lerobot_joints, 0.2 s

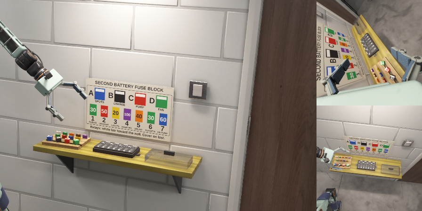R joints -24 53 -68 140 -29 -10 -43, 281 -385 920, 0 -73 -68, -77 43 -47, 138. Torso joints 350. Base. Camera -1355 -839 1355, 97 6 -23, 8 -100 6
{"j1.pos": -24.1, "j2.pos": 52.9, "j3.pos": -68.3, "j4.pos": 139.7, "j5.pos": -29.0, "j6.pos": -10.4, "j7.pos": -42.9, "grip.pos": 100, "t1.pos": 350.1, "forward.pos": 0.0, "left.pos": 0.0, "turn_left.pos": 0.0}

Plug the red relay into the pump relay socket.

{"j1.pos": -26.6, "j2.pos": 59.3, "j3.pos": -67.1, "j4.pos": 140.3, "j5.pos": -32.6, "j6.pos": -16.5, "j7.pos": -48.3, "grip.pos": 100, "t1.pos": 350.1, "forward.pos": 0.1, "left.pos": -0.3, "turn_left.pos": 0.0}
